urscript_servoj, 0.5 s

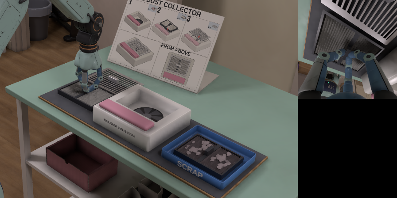R joints -8 28 95 -1 46 99, 496 73 847, 0 1 -100, 0 -100 -1, 6, tips 0 -14 146, 5 8 143, -5 8 143. Torso joints 198. Base. Camera -545 -1011 1701, 68 53 -51, 65 -76 7
servoj([-0.1386, 0.4939, 1.6617, -0.0255, 0.8093, 1.7274])
rq_move(245)
set_thumb([0.000, -0.014, 0.146])
set_index([0.005, 0.008, 0.143])
set_middle([-0.005, 0.008, 0.143])
set_torso([0.198])
set_base([0.000, 0.000, 0.0000])

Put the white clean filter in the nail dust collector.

servoj([-0.1102, 0.3816, 1.6097, -0.0174, 0.9728, 1.6916])
rq_move(219)
set_thumb([0.000, 0.016, 0.126])
set_index([-0.012, -0.015, 0.125])
set_middle([0.011, -0.015, 0.125])
set_base([0.000, 0.000, -0.0001])
